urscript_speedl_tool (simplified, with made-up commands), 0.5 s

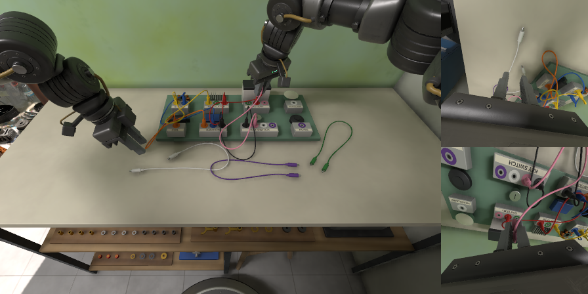R 128 395 570, -8 96 28, -89 6 -46, 11. L -212 416 355, 33 94 7, -13 -2 99, 25. Base. Camera 536, 0 77 64, 100 0 0

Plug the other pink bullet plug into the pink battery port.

right: speedl(in_tool([-0.025, -0.080, 0.084, 0.00, -0.07, 0.28]), a=5)
right: rq_move(255)
left: speedl(in_tool([0.082, -0.002, 0.045, 0.03, 0.49, 0.04]), a=5)
left: rq_move(198)
set_base([0.000, 0.000, 0.000])
